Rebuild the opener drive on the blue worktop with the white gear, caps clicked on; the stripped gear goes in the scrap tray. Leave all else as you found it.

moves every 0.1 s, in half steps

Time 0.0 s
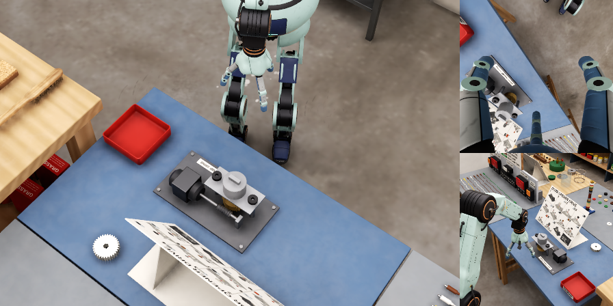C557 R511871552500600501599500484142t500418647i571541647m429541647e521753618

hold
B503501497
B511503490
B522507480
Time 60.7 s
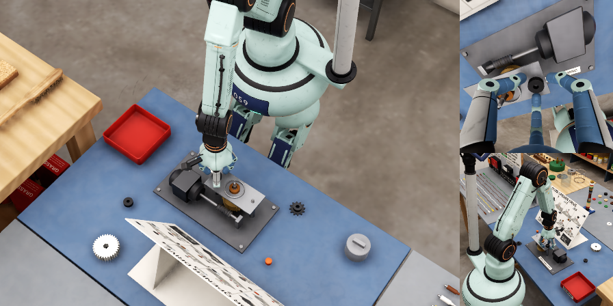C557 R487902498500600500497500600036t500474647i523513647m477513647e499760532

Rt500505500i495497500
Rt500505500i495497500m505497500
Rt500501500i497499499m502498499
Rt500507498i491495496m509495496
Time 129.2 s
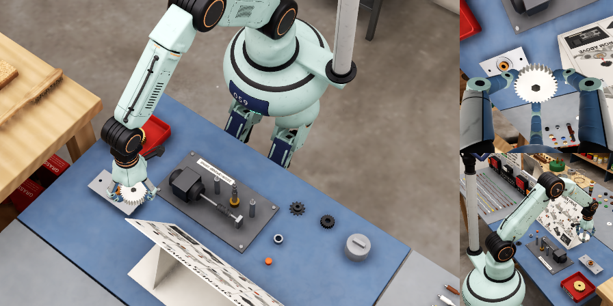C557 R434886476499600500506500400064t500459646i534519646m464520646e480770531

R602500530501532498500
R604500523501532498500
R604500516501532498500
R605500514501532498500
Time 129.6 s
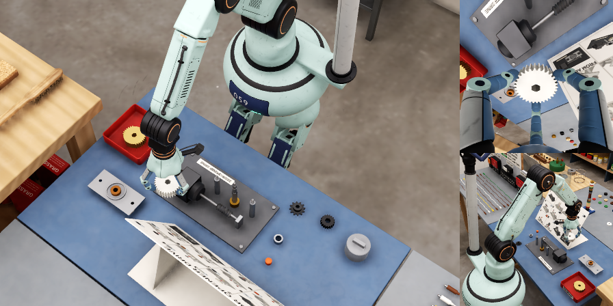C557 R456886482499600499481499402064t500459646i534519646m464520646e491762534

R603498514501530498500
R605498514501530498500
R605500514501532498500
R603500514501532498500
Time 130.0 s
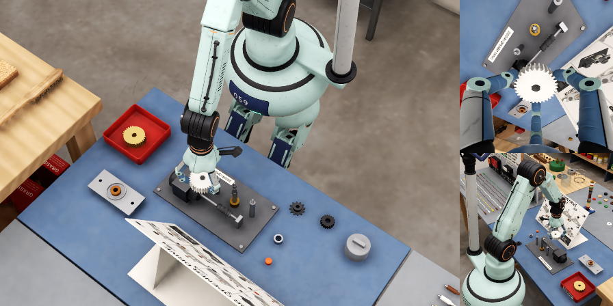C557 R481886486499600500456499410064t500459646i534519646m464520646e501756537

R595500513501528498500
R580504512499524497500
R552512507499516497500
R527520503501508498500
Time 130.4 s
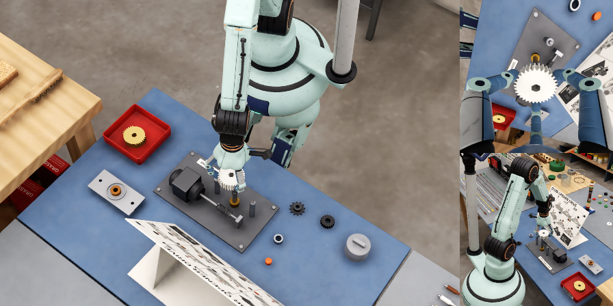C557 R497887488499600499441499419064t500459646i534519646m464520646e507754538

R510516501
R503506499
hold
hold
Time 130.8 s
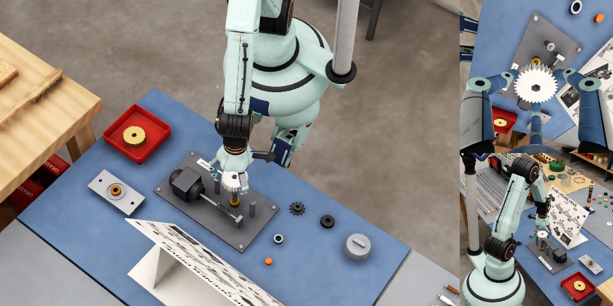C557 R500890488500600500440500420064t500459646i534519646m464520646e507755536

R500510500
R501522498
R501532498
R501536498
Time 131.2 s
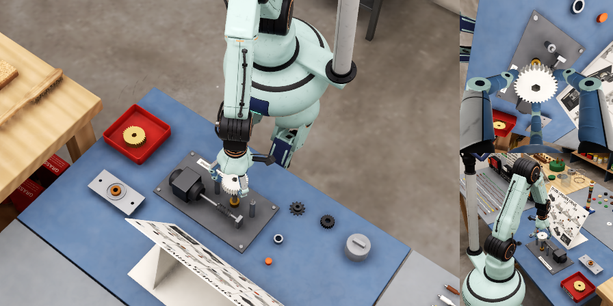C557 R500893488500600500440500420064t500460646i534519646m464520646e507757533

R500538500
R500538500
R499538502
R499536502
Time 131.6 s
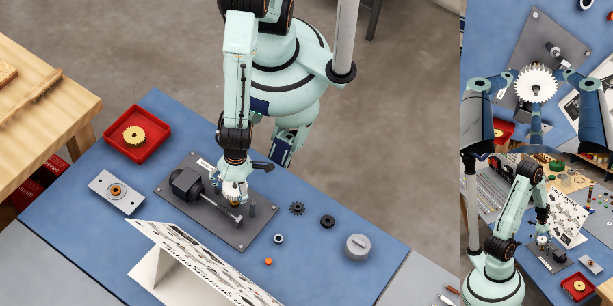C557 R500902488500600500440500420064t500460646i534519646m464520646e505762527

R500536500
R500538500
R500538500
R500536500
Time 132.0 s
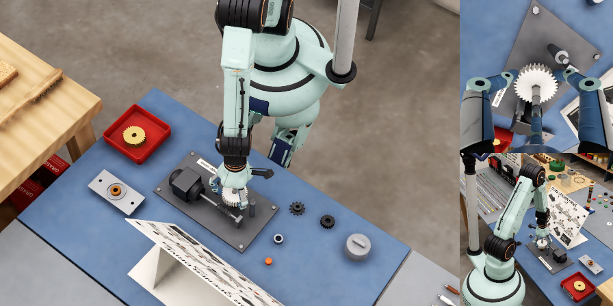C557 R500911488500600500440500420064t500459646i534519646m464520646e504768521

R500534500
R502530501
R502516501
R500504500
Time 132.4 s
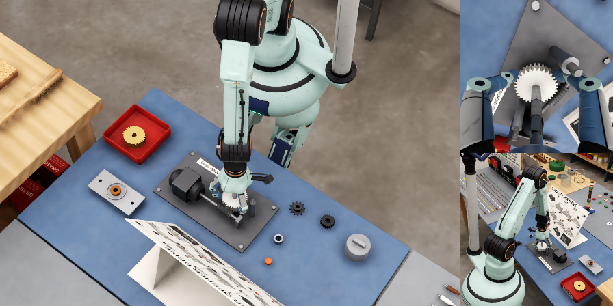C557 R500917488500600500440500420064t500460646i534520646m464520646e503772517

R500500500
hold
Rt500510498i489493497m513493497
Rt500503499i496498499m505498499
Rt500499500i501501500m499501500
Rt500497500i503502500m497501500
Rt500495500i504502500m496502500
Rt500493500i507504500m494503500
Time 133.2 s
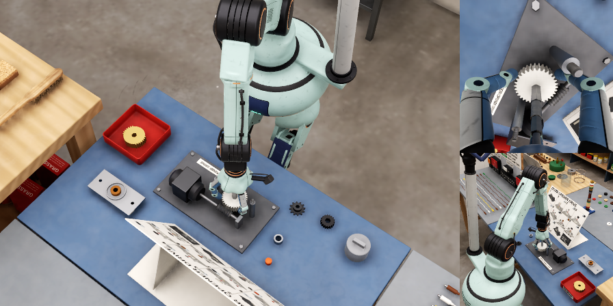C557 R500917488500600500440500420071t500457646i537521646m462522646e503772517

Rt500495500i505503500m496503500
Rm498501500
hold
R500498500
R500494500
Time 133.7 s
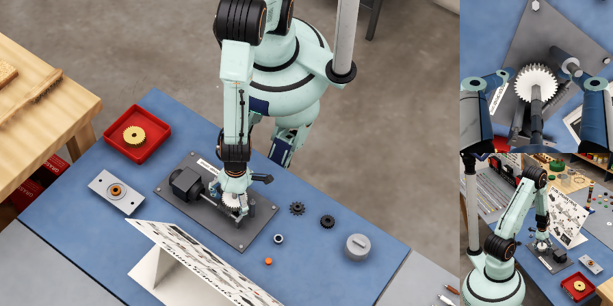C557 R500916488500600500440500420080t500452646i541524646m458524646e503772517

R500478500
R500458500
R500438500
R500424500
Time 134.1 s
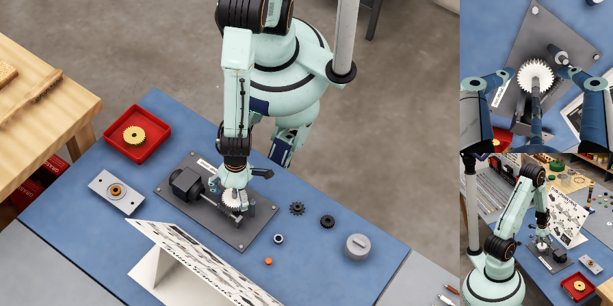C557 R500910488500600500440500420080t500452646i541524646m458524646e504766523

R499422502
R503424499t500506500i495497500m505497500
R518434483t500512500i490494500m511494500
R537450466t500512500i490494500
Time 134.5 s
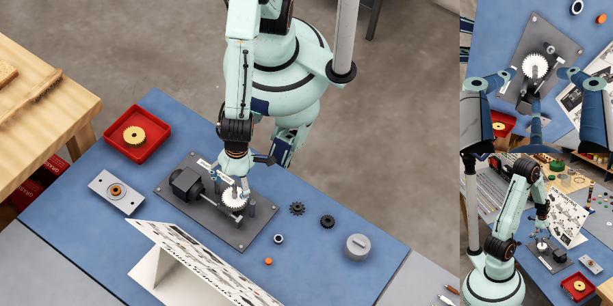C557 R501892487500600500440499420071t500457646i538522646m462522646e508757534

R555474449t500512500i490494500m510494500
R569492434501500498500t500511500i490494500m510494500
R574502430t500502500i497498500m504498500
R571510433t500506498i491495497m509495497
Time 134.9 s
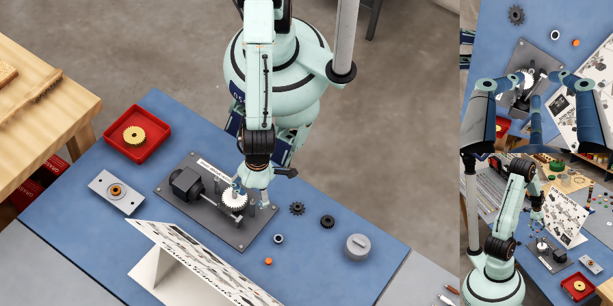C557 R515889474500600500440500420045t500470646i527515646m473515646e514759529

R567526438t500501500i499499500m502500500
R561546445t500507499i493496498m507496498
R544568456t500501502i500500502m500500502
R529584470t500502499i496498499m504498499
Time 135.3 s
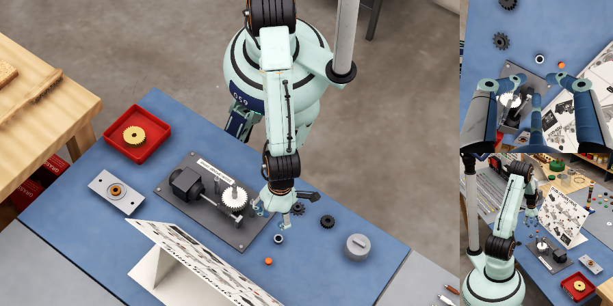C557 R527898462500600501440500420035t500474646i522513645m478513645e520769517

R515588486t500499500i502502501m498501501
R506584496t500499500i501501501
R500566500
R499544502
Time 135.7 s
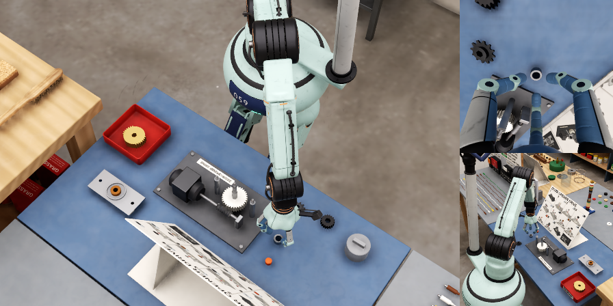C557 R529915460500600501440501420039t500473646i524514646m477513646e522781507

R500520500
R500508500
hold
hold
hold
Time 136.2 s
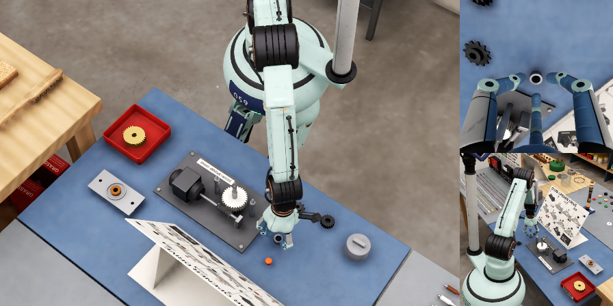C557 R529918460500600500440500420039t500472646i524514647m476514646e522782506

R500514500
R500528500t500504501i495497500m503498501
R498532499
R500526500t500505500m504498500
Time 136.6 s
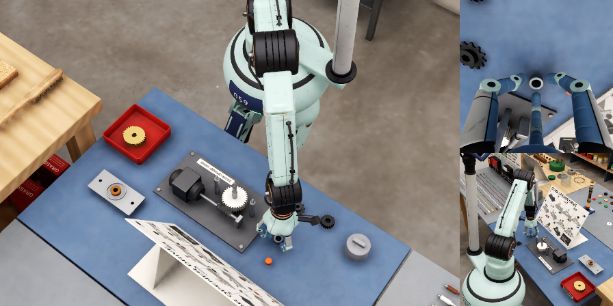C557 R529922460500600500440500420036t500474647i522513647m477513647e522786504

R499516502t500506500i495497500m505497500
Rt500502499i499499499m502499499
R500500500t500505498i495497498m506497498
Rt500508497i490494496m510494496
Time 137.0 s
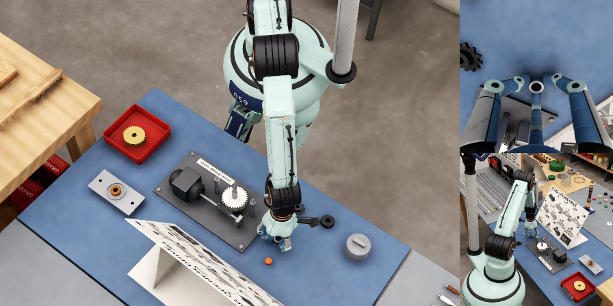C557 R529925460500600500440500420026t500479647i518510647m481511646e522787503

R500496500t500506499i493496498m506496498
R500480500t500505499m506497498
R500458500t500505498i493496497m507496497
R500432500t500506497
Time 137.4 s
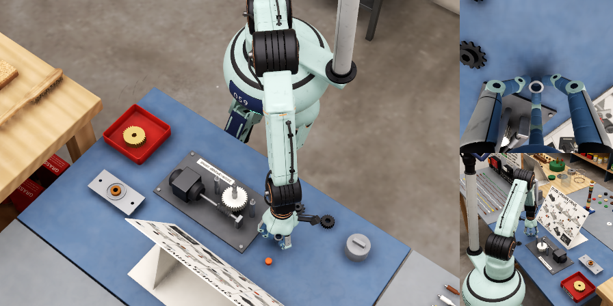C557 R529920460500600500440500420022t500481647i516509646m483510646e522784505

R500412500
R496402505i492495496m508495496
R488400511t500507497i491494495m509495496
R473412525t500508497i490494495m510494495
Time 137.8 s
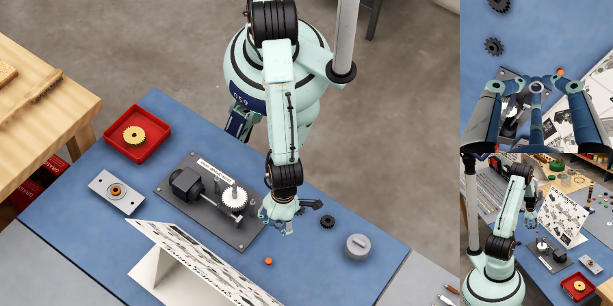C557 R528900461500600499440500420022t500481646i516509646m483510646e521770516

R457426540
R441450556
R428470564
R424488569
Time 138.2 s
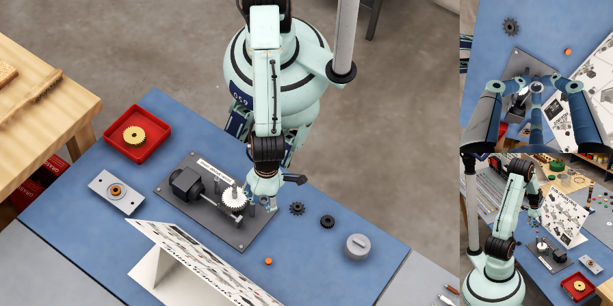C557 R518889470500600499440500420021t500481646i516509646m484510646e515759528

R424498569
R433502562
R442504554
R463514536
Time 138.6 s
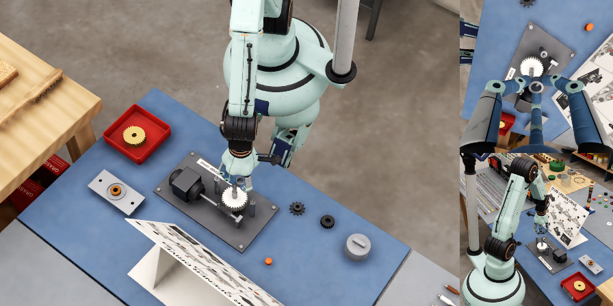C557 R503888484501600500440500420021t500481646i516509646m484510646e508755536

R482522517
R494516506
R497506501
hold
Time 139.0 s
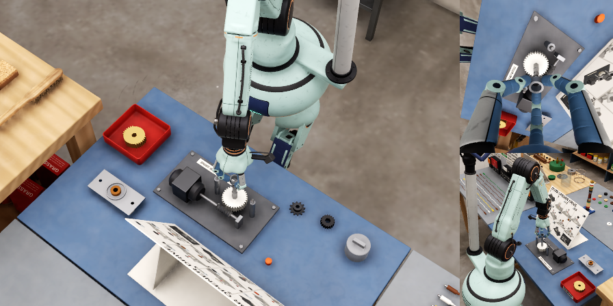C557 R499891488500600500440500420021t500481646i516509646m484510646e507756535

R500500500
hold
hold
R502510501
R502520501
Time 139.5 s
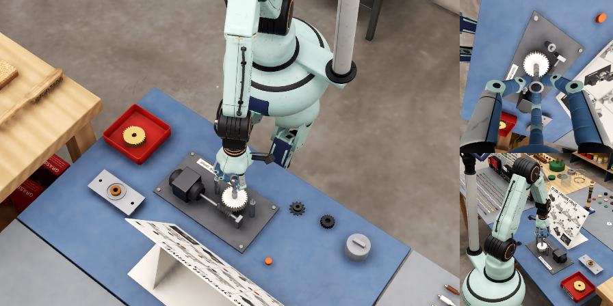C557 R500893488500600500440500420021t500481646i516509646m484510646e507756534

R501530498
R501534498
R500536500
R499536502
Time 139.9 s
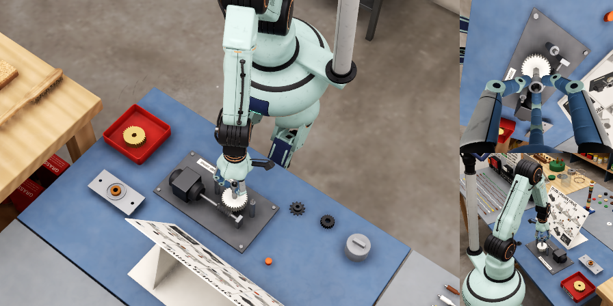C557 R500900488500600500440500420021t500481646i516509646m484510646e506760529

R500536500
R500536500
R500536500
R500534500
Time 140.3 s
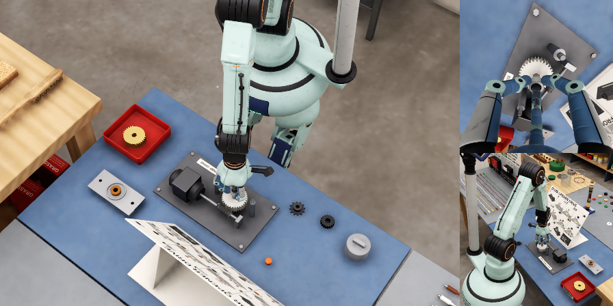C557 R500908488500600500440500420021t500481646i516509646m484510646e504765524

R500532500
R500528500
R500516500
hold
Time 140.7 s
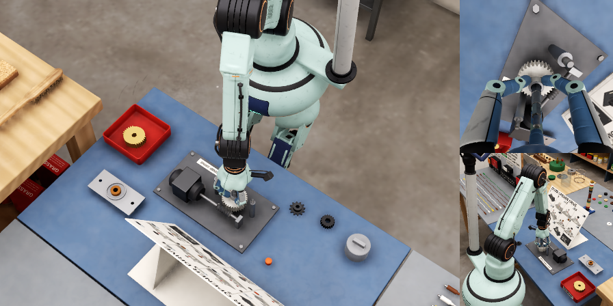C557 R500913488500600500440500420021t500481646i516509646m484510646e503769520

Ri490495495m509494495
hold
Rt500506498i492496497m507495497
Rt500502499i497499499m502498499
Rt500499500i501500500m499501500
R500500500t500497500i503501500m497502500
Rt500495500i505502500m496503500
Rt500493500i506504500m494503500
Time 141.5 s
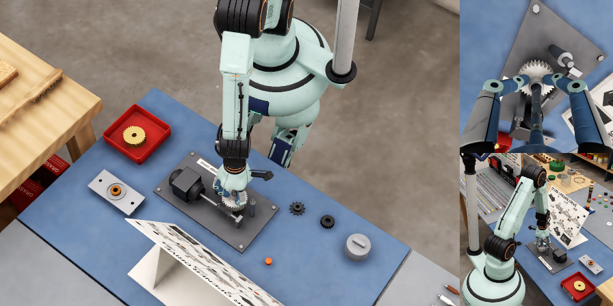C557 R500913488500600500440500420029t500477646i519511646m480512646e503769520

Rt500495500i505503500m496502500
hold
hold
R500498500
R500494500
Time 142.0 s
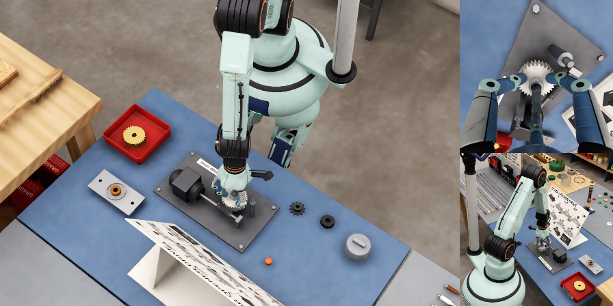C557 R500913488500600500440500420037t500474646i523513646m477513646e503769520

R500482500
R500468500
R500450500
R500438500
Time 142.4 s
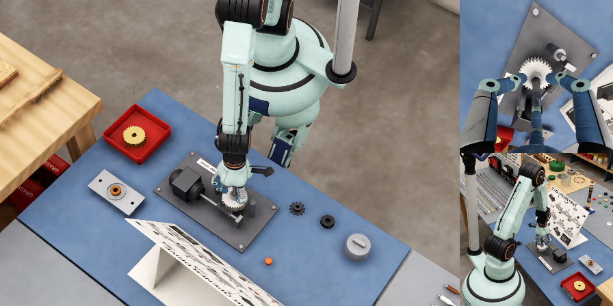C557 R499906488500600500440500420037t500474646i523513646m477513646e505764525

R500434500
R504436499t500493500i506503500m494503500
R525442494
R551454488i505503500
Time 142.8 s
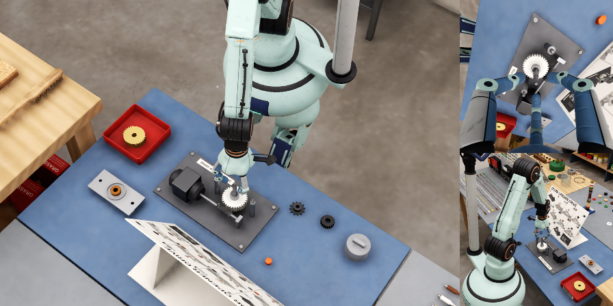C557 R502892488500600500440500420046t500469647i527515646m473515646e508756534

R578474482
R596492479
R603500478
R601500477
